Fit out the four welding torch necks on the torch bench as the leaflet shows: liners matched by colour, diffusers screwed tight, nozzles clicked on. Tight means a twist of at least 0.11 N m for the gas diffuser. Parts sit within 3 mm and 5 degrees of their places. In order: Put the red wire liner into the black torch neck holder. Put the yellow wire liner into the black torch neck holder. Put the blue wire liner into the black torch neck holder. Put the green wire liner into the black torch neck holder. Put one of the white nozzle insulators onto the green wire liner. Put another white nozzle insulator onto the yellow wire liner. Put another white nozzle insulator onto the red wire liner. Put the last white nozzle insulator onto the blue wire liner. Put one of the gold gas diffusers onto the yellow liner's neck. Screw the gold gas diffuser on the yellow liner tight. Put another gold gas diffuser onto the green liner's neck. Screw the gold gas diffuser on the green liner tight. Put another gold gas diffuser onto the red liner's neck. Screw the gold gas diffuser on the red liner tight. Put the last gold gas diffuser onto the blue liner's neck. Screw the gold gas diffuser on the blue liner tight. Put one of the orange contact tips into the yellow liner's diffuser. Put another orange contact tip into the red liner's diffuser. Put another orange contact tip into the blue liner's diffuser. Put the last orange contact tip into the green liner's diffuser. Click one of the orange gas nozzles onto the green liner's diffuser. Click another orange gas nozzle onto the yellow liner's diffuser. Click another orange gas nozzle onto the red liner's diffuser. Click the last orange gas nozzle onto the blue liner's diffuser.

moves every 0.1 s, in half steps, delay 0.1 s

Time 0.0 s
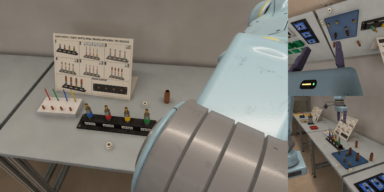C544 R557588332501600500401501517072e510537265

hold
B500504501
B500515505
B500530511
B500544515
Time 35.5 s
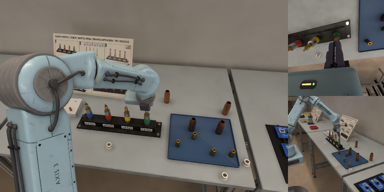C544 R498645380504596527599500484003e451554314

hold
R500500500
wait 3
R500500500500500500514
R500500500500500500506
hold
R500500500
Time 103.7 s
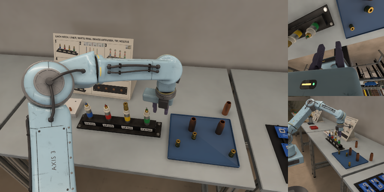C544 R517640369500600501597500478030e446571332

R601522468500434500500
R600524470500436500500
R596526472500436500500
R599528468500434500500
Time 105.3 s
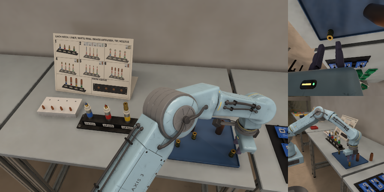C544 R581663349500600500512500599030e511582321

hold
R498506501
R494520500
R491534499
R493542498
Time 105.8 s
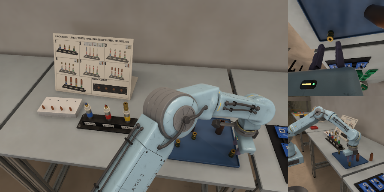C544 R581665349500600500512500599030e511583321

R497538497
R501526496
R500514494
R499508496
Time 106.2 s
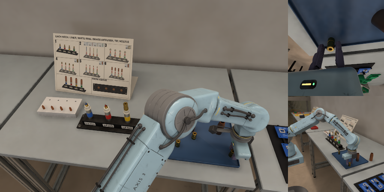C544 R580673348500600500512500599030e512586323

hold
hold
R500498500500500500470
hold
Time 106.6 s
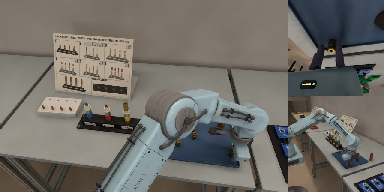C544 R580674348500600500512500599030e512586323

hold
hold
hold
hold
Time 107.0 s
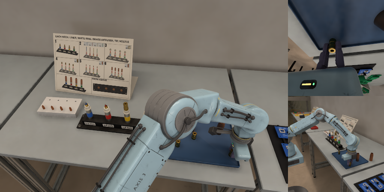C544 R580673348500600500512500599017e512586323

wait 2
R496488501500488500500
R491476505500472500500
R478468509500448500500e484472488
R464466513500424500500e478462484
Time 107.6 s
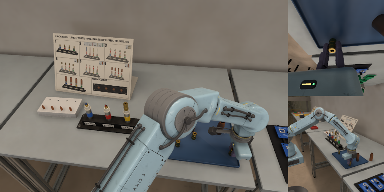C544 R579671348500600500502500600017e511584322

R452464520500412500500
R442460523500410500500
R435460525500408500500
R431462526500408500500
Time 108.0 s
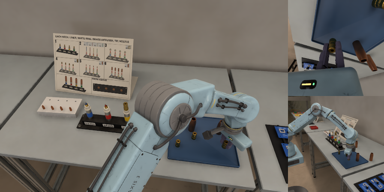C544 R569663352500600500443500582017e506574317

R427462527501408502500
R427462527501408502500
R426462530500408500500
R426464530502408499500
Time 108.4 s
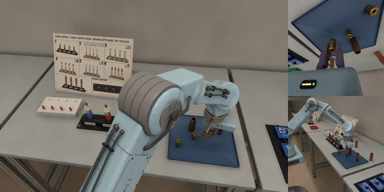C544 R553655358500600500403500525017e499565312

R423464529501408502500
R425466528501410502500
R424468531500406500500
R423468529502406499500
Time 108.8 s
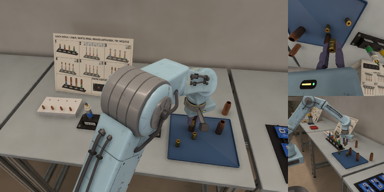C544 R537647364500600500409500457017e494558307

R425470528501408502500
R425470528501408502500
R429476527500410500500
R431478526502408499500
